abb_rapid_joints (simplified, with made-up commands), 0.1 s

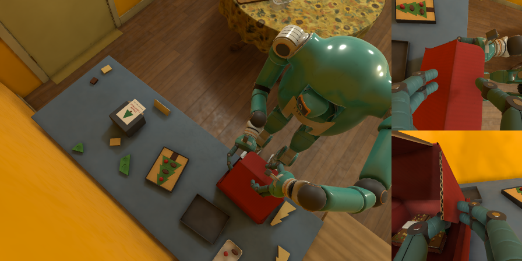R joints 11 4 -17 126 -11 -47 110, 513 -109 98, 96 19 -19, 17 -98 -12, 0, tips 0 -7 145, 12 8 145, -12 11 148. L joints 84 28 -32 72 91 -101 63, 509 -12 223, -16 -50 -85, -98 -2 20, 60, tips 0 39 145, 12 -38 147, -12 -38 146. Torso joints 475. Base. Camera 832 -87 1093, -32 -23 -92, -64 77 3
T_ROB_R: MoveAbsJ [10.7,3.9,-17.0,125.7,-11.1,-46.7,109.5], v10, fine, tool0;
T_ROB_R: g_MoveTo 0.0;
T_ROB_R: Set_thumb [0.0,-6.8,145.0];
T_ROB_R: Set_index [11.5,7.5,145.3];
T_ROB_R: Set_middle [-11.5,10.5,147.8];
T_ROB_L: MoveAbsJ [84.1,28.4,-32.3,72.4,91.3,-101.4,62.8], v10, fine, tool0;
T_ROB_L: g_MoveTo 60.3;
T_ROB_L: Set_thumb [0.0,39.0,145.4];
T_ROB_L: Set_index [11.5,-38.4,146.5];
T_ROB_L: Set_middle [-11.5,-38.4,146.4];
Set_torso [474.9];
Set_base [0.0,0.0,0.0];

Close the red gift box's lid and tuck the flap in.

T_ROB_R: MoveAbsJ [11.1,4.1,-17.1,125.0,-10.6,-47.3,109.4], v40, fine, tool0;
T_ROB_R: Set_thumb [0.0,13.2,133.0];
T_ROB_R: Set_index [11.5,-7.5,139.3];
T_ROB_R: Set_middle [-11.5,-4.5,140.8];
T_ROB_L: MoveAbsJ [83.6,28.4,-32.2,71.1,91.7,-101.7,60.1], v60, fine, tool0;
T_ROB_L: Set_thumb [0.0,38.8,145.6];
T_ROB_L: Set_index [11.5,-38.5,146.7];
T_ROB_L: Set_middle [-11.5,-38.2,146.4];
Set_base [0.0,-0.1,0.0];
